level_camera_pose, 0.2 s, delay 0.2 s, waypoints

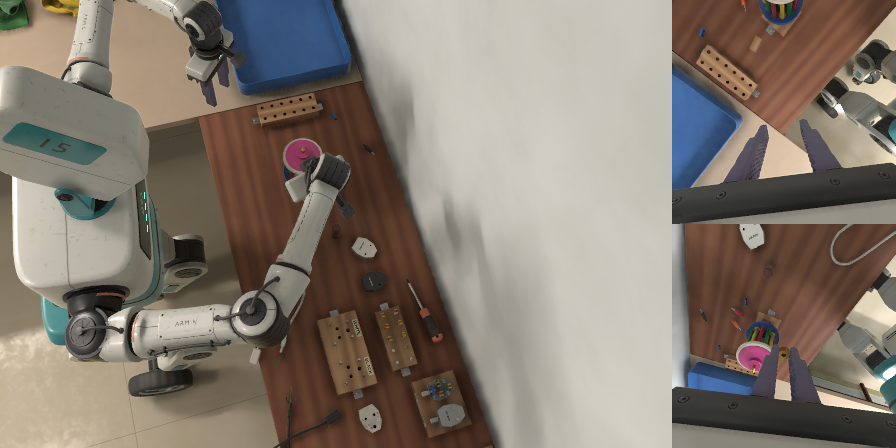R 3 1271 580, -20 93 32, -86 0 -51, 17. L -209 1283 830, 0 100 0, -43 0 -90, 51. Base. Camera 1514, 6 93 36, 100 -6 0
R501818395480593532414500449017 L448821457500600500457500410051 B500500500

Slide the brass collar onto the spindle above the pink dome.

R501816419486593535407500464000
